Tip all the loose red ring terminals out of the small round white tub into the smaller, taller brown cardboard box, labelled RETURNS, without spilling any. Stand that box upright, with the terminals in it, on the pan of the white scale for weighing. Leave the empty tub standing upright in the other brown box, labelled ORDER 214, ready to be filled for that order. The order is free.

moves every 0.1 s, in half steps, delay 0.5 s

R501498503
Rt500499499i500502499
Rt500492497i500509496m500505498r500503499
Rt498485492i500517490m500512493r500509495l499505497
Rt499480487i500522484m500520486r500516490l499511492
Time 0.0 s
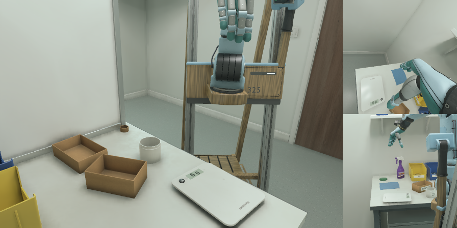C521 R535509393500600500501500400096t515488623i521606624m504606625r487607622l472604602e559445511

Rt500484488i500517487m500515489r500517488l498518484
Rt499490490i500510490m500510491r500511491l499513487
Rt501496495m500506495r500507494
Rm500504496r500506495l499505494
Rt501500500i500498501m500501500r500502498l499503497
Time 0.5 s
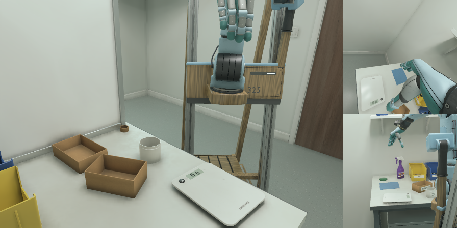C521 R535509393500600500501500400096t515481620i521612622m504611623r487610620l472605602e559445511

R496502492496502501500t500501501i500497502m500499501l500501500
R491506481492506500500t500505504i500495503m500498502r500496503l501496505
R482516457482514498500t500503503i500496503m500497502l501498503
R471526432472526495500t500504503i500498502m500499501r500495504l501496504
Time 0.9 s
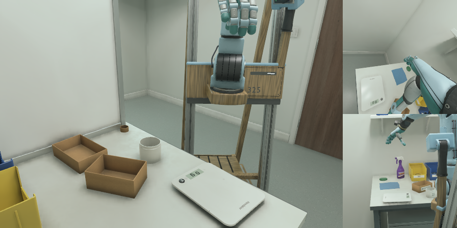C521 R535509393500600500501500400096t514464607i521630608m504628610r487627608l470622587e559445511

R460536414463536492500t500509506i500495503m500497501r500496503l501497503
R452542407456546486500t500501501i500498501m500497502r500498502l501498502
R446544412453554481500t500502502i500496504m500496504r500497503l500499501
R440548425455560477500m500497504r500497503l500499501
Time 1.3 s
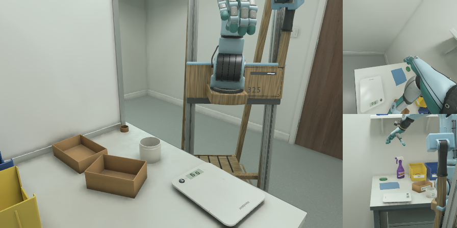C521 R535510392500600498500498400096t515465608i521627609m504629610r487628606l470623586e559445511

R433550439457564476500t500502502i500497503m500496504r500495504l500498502
R428554456460566475500t500502502i500495503m500495504r500496503l500498502
R424558474464568474500t500502502i500494504m500494504r500495503l500497503
R421562492467570473500t500503502m500494504
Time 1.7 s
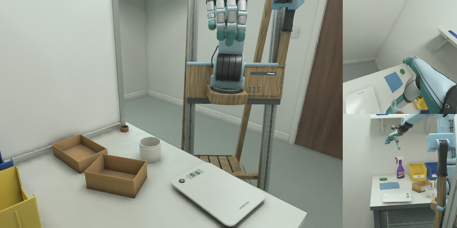C521 R529515379502598481483482403096t515473613i521622613m504625612r487623611l472617592e557445504

R420566508471572472500t500503502i500495503m500494503r500495503l500496503e511516438
R419572523473572473500t500504502i500496502m500495503l500497503
R423576537477572474500t500504502i500495503m500495503r500496503l500496503
R426578550480572477500t500505502r500497502l500497502
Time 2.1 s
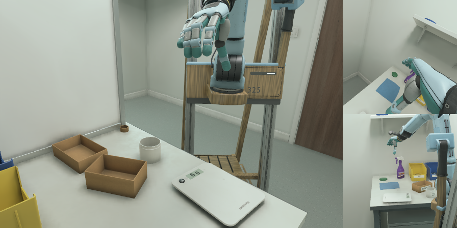C521 R519522367504590458450465421096t515473615i521619616m504621617r488619615l472615594e556447495

R430580562482570478500t500504502l500498501
R437582573484570478500t500503502
R443584581486568479500t500503501i500498500m500499500
R449582589489568482500t500507502i500496501m500497501
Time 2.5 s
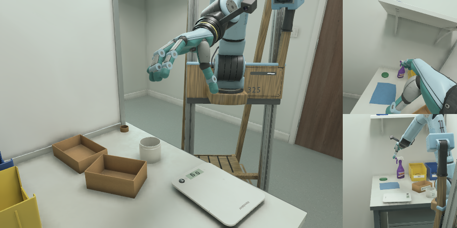C521 R506532365498582442419465453096t515477617i521612620m504613621r488613618l472611598e556449485

R457582596491568482500t500501501i500501500m500500501
R464580600490568484500t500502501i501500500m500499500
R473580607492568485500t500508502i500496501m500498500
R480578609493566487500t500499500i500501500m500501500l500502499
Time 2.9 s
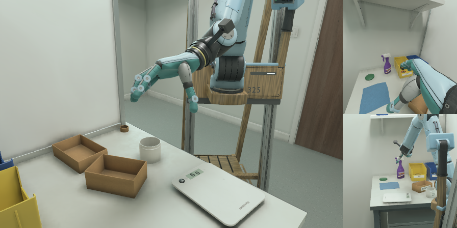C521 R494545374485576437404474492096t515482620i521609623m504610623r488611620l473605602e557452476

R489576614493566487500i500503499m500502500
R497574616495566488500
R505572617495566488500l499503498
R513570619495566490500
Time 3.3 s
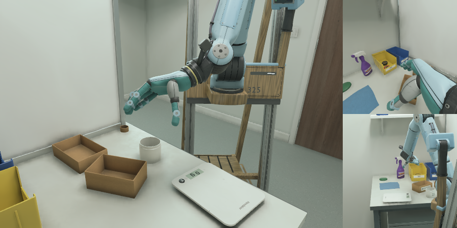C521 R486558388469574440406484529096t515485621i521608623m504609624r488610620l473604602e557456469

R520566615494564492500
R525562613496562492500
R526552596496552492500
R523540574497542495500
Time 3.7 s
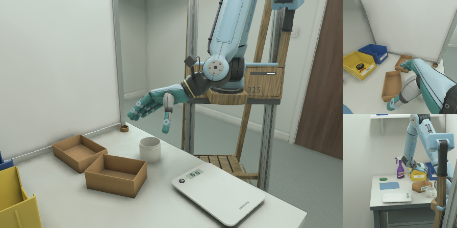C521 R483569404456574450419491558096t515486622i521608623m504609624r488610620l473606601e557459463

R516526549497526497500
R511512526499514497500
hold
hold
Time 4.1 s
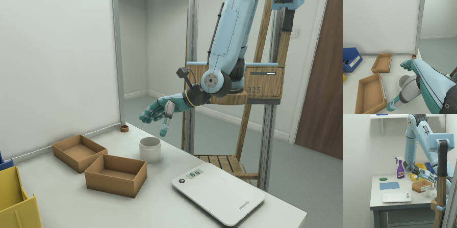C521 R484582426443575468448498586096t514484621i521609622m504610624r488610620l472607601e556463457

hold
R500498500
hold
hold
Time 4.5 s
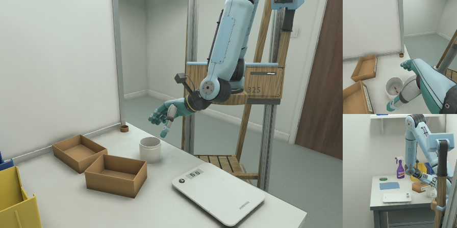C521 R487587436439576477465500594096t514484621i521609622m504610624r488610620l472607601e555465454

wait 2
R496508501
R490524499t501502501i500499501m500498501r500498501l500499501
R480548496t501504501m500498500
R475566492t500509502i500496501m500497500r500496502l500497502
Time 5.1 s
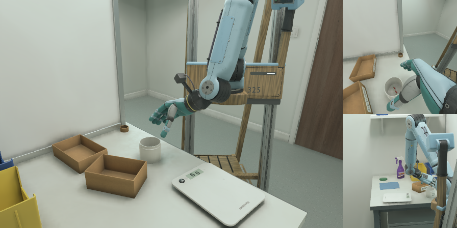C521 R487588436440577478466500594096t514484621i521609622m504610624r488610620l472607601e555465454

R473572492t500503501i500496502m500497501l500498501
R475568492m500500501r500496501l500497502
R482550497t500495499i500501500r500499500l500499500
R490532499t500500501i500498500m500498500r500498500
R496516501t501500500i500499500m500499500
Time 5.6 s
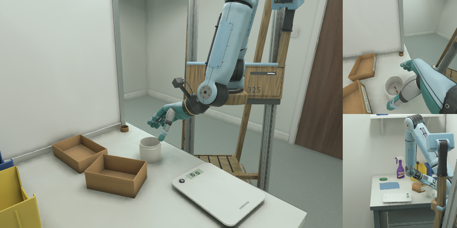C521 R485592435440577478466500594096t515487622i521609623m504608624r488609621l472606601e554467451

Rt500506502i500498501m500497501
Rt500502500i500501500m500498500l499503499
Rt500504501i500495501m500499500r500498500l499502499
Rt500506502i500492502m500499500r500495500l500498501
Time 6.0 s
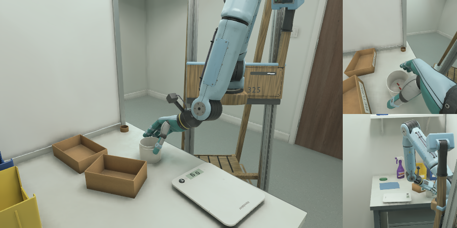C521 R482603434440577478466500594096t515488623i521606624m504607625r488605622l472601604e552476441

Rt500503500i500499500m500498500r500498500
Rt500505500i500501499m500494500r500496500l500495502
Rt500498500i500509498m500491500r500494500l500495502
Rm500490500r500491500l500494503
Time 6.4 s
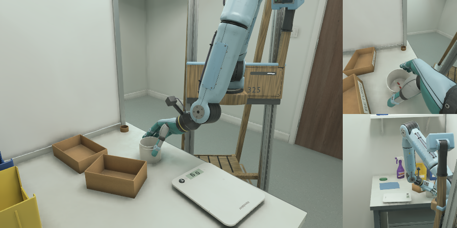C521 R481604434440577478466500594096t515492624i521604625m504604625r488604622l472601604e551478439

Rm500489500r500490500l500499501
Rt500499500m500489500r500489500l500497501
Rm500494500r500495500
Rt500505501i500499500m500502500r500504500l500499500
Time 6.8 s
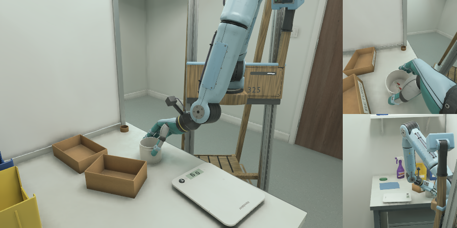C521 R481604434440577478466500594086t515497625i521595627m504600625r488599622l472597606e551478439

Rt500511502i500497501m500502500l500501500
Rt500513502i500496501m500500499
hold
Rt500505501m500496500
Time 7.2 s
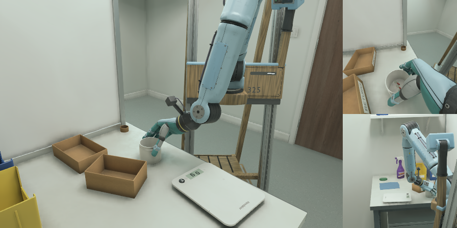C521 R481604434440577478466500594087t515493625i521602626m504588625r488588622l472594608e551478439

Rt500503500i500499500m500494500r500499500l500499500
Rt500502500
hold
Rt500504500i500499500r500499500
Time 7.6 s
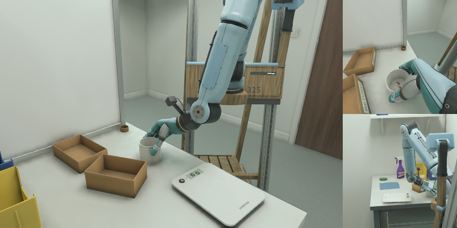C521 R481604434440577478466500594079t515500626i521598627m504590625r488592622l472593608e551478439

hold
Rt500502500m500498500
Rt500499500i500501500m500500501r500501500
Ri500502500m500501500
Rt500499501i500502500r500502500l500501500
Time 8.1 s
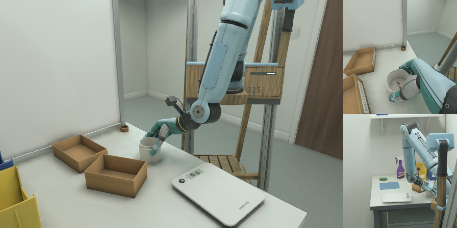C521 R481604434440577478466500594076t515502626i521596627m504589625r488591622l472592608e551478439

Rt500499501m500501500r500502500
Rt500499500i500501500m500502500r500502500
Rt500496499i500505499m500505500r500505500l500504498
Rt500492498i500509497m500511500r500509500l500506497
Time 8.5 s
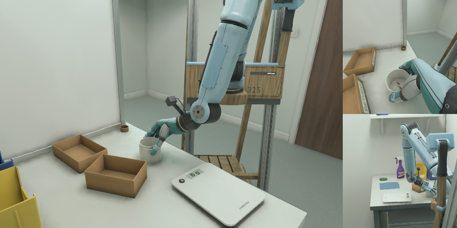C521 R481604434440577478466500594076t515502626i521595627m504590626r488591622l472592608e551478439

Rt500490498i500509497m500512500r500509500l500508496
Rt500494498i500505498r500508500l500506497
Rt500499500i500501500
Ri500498501l500502499
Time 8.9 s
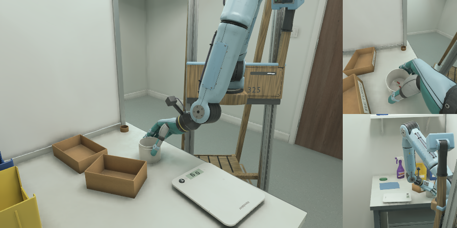C521 R481604434440577478466500594082t515498626i521598627m504592626r488593622l472593608e551478439

R501496503t500500501
Ri500498501
R501494503t500504501i500498501m500497500r500498500
Rt500508501i500495501m500494500r500494500l500498501
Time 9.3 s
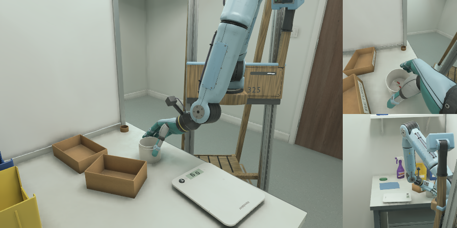C521 R481604434440577478466500594096t515489623i521607624m504604626r488603622l472601604e551478439

Rt500511501i500492501m500491500r500491500l500495503
Rt500511500i500491500m500490500r500490500l500495503
Rt500509500i501495499m500489500r500489500l500496502
Rt500509500m500489500r500489500l501495502
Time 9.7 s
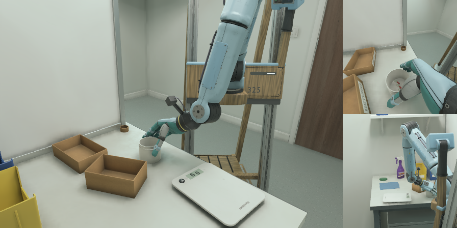C521 R481604434440577478466500594096t515490624i521605624m504605626r488605622l472603603e551478439

Rt500501500i500496499m500498500r500489500l501494503
Rt500498500i500493500m500502500r500496500l500493503
Ri500490500r500500499l500491502
Rt500505500i500502500m500499500l500497501
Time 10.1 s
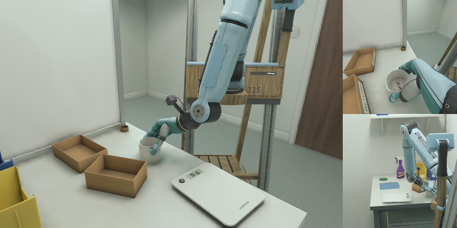C521 R481604434440577478466500594076t515502625i520593627m504594626r488595622l472598606e551478440

Rt500512500i500502500m500496499r500501500
Rt501517500i500501500m500495499
Rt500511500i500496500r500499500
Rt500511500i500493500m500494500r500498500l500498500
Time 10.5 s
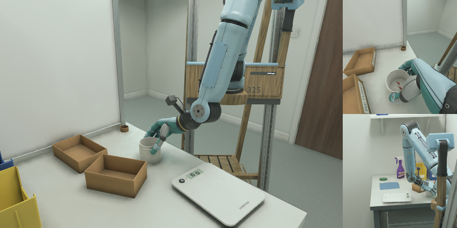C521 R481604434440577478466500594073t515502625i521589626m504592626r488585622l472590609e551478440

Rt500510500r500497500
hold
hold
hold
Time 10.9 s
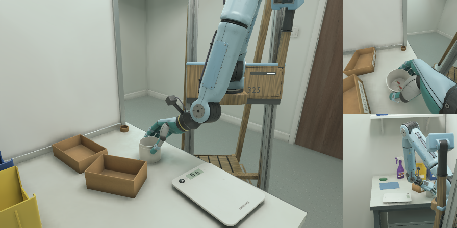C521 R481604434440577478466500594070t516506625i521591626m504592625r488587622l472589609e551478440

hold
hold
R501498503
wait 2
R501490503
R500480500
R493460496504496499500
R483444488511492497500
R469434478523482495500
R460434468535472490500
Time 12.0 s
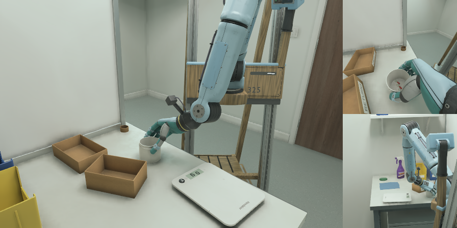C521 R481604434440577478466500594069t516506625i521590625m504590625r488585622l472587609e552478440

R451442462546464487500
R448450459553458485500
R447460456555456484500
R447464456557456484500t499511500m501496500r500498500
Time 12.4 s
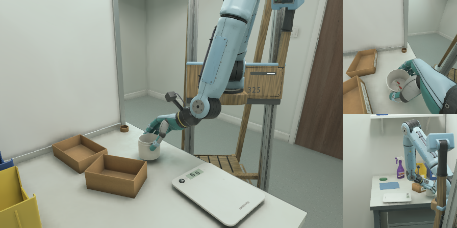C521 R481600433440577478465499594069t516506625i521590625m504590625r488585622l472587609e551474443

R447470456560458483500
R445472454560458483500
R444478453559460485500
R444482453555464486500
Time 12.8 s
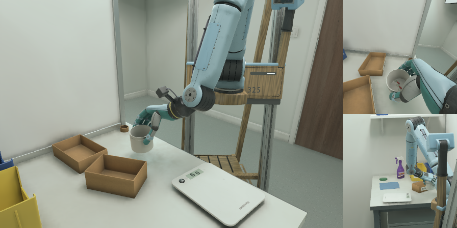C521 R474590428449585487448482583069t516506625i521590625m504590625r488585622l472587609e547470448

R452488460545472489500
R464492468532480491500
R479496481518488495500
hold
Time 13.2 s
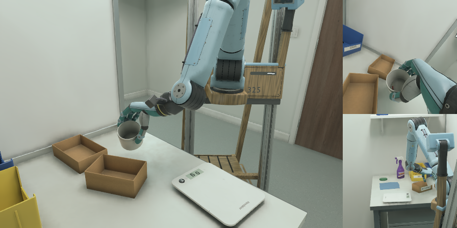C521 R465585421459591505428464560069t515506625i521590625m504590625r488585622l472587609e543472448

hold
hold
hold
R500500500507494498500
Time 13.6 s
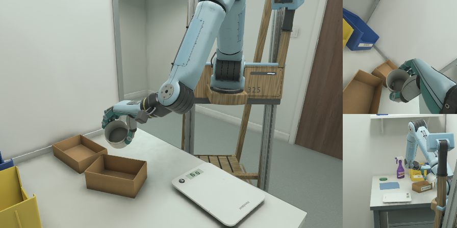C521 R458583415463590521418457537069t515506625i521590625m504590625r488585622l472587609e538476445

R501502496518490497500
R500506487534480492500
R500510481548474488500e500528473
R500514475561468486500
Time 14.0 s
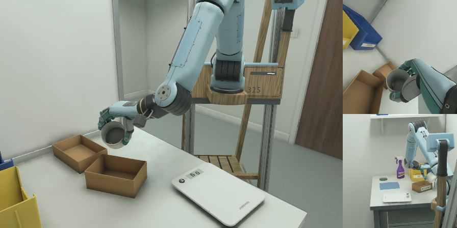C521 R456583413463590525416456532069t515506625i521590625m504590625r488585622l472587609e537477444

R501518471568466484500
R505520470570466484500
R505520470570466484500
R506518473568470484500
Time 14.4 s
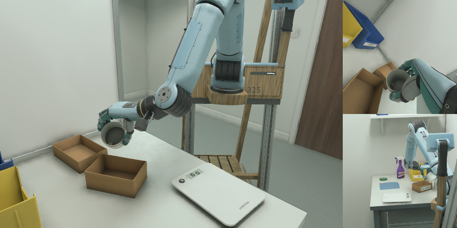C521 R456584413463588530414456524069t515506625i521590625m504590625r488585622l472587609e537478443

R508518475566472485500
R507516477561474486500
R508514482558476489500
R507514483555480490500
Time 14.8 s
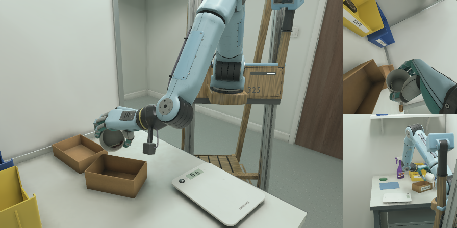C521 R456586409463576553408461493069t515506625i521590625m504590625r488585622l472587609e537484437

R509512486554482490500
R510512488552484489500
R509512490552484489500
R511512491549484490500
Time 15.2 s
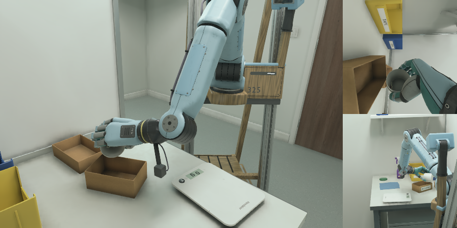C521 R456589405459557571409476466069t515506625i521590625m504590625r488585622l472587609e536491432

R511510493547486492500
R510506495538488493500
R507504498529492494500
hold
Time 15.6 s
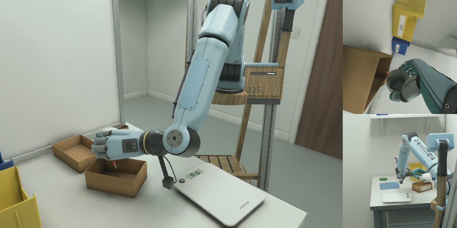C521 R457590403454536581412494452069t515506625i521590625m504590625r488585622l472587609e536497428

hold
hold
hold
R496490507491498501500
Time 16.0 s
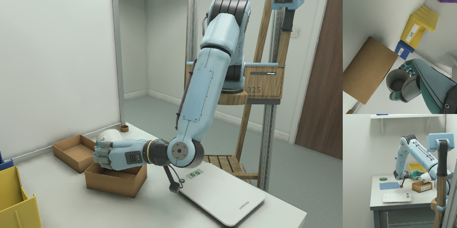C521 R459592402448517584417512446069t515506625i521590625m504590625r488585622l472587609e537501425

R489482513478496504500
R478470524458494506500
R467466532439492508500
R460462540423492505500
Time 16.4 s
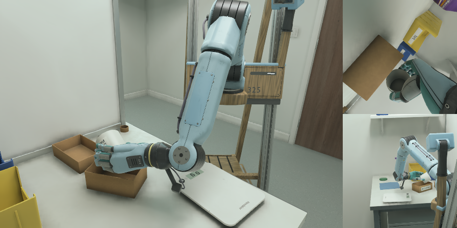C521 R459592401447511584418517446069t515506625i521590625m504590625r488585622l472587609e537503425

R457464543413492504500
R456466547410492499500t501511500i499494501m499496500r501498499
R456470547409494497500
R458472546409496490500
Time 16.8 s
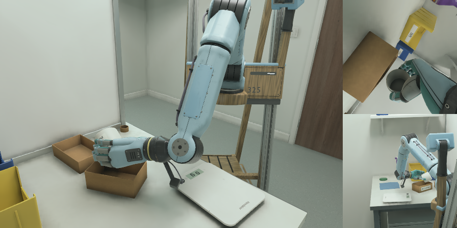C521 R457591403445518582419511443069t515506625i521590625m504590625r488585622l472587609e537499427

R458476546408500486500
R458478548408502479500
R458480548409504476500
R455482549410506472500t499511500
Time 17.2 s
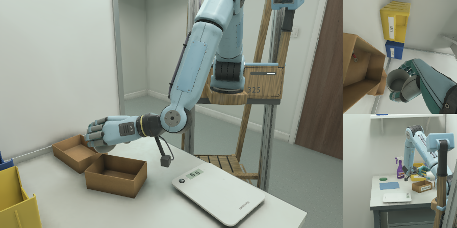C521 R449586409440553560422479441069t516506625i521590626m504590625r488585621l472587609e535485437

R453484548413508469500
R451486550415512463500
R449490549416514459500
R448494551420516454500
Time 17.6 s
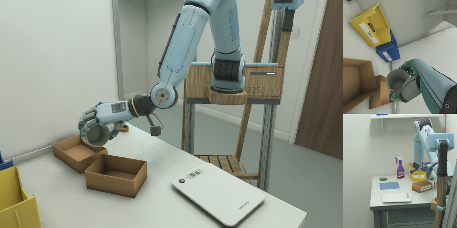C521 R443584413444577531421461454069t517506625i521590626m503590626r488585621l472587609e530474450

R446502552423518453500
R444510552430520451500t498511500
R447520548436520451500
R459524537449516457500
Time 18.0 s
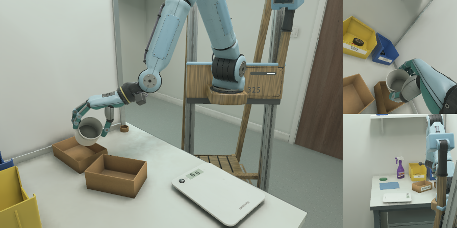C521 R435582420461591487411459481069t516505625i521590626m503590626r488585621l472587609e520467466

R471524526462512467500
R485516514479508481500
hold
hold
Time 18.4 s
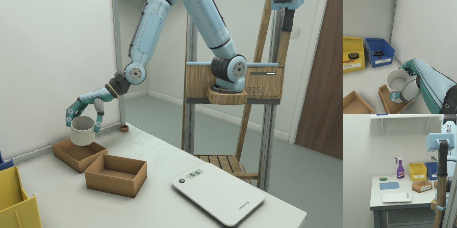C521 R427583426481586452402480503069t515505625i521589626m503590626r488585621l472587609e506466484

hold
hold
hold
R501496503
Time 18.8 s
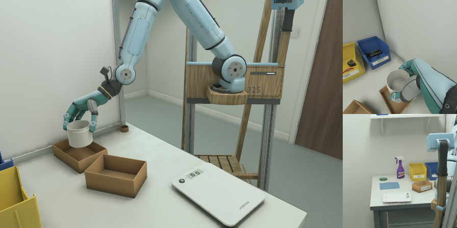C521 R423587430492577437401499512069t515505625i521589626m503590626r488585621l472587609e494470498

R501498503
R501504503t501511500i500495500m501496500r499498500
R504516501
R504534501e472526502
R504550501e462536501
R502558501e456542499
R502558501e458542493
R502550501e465536491
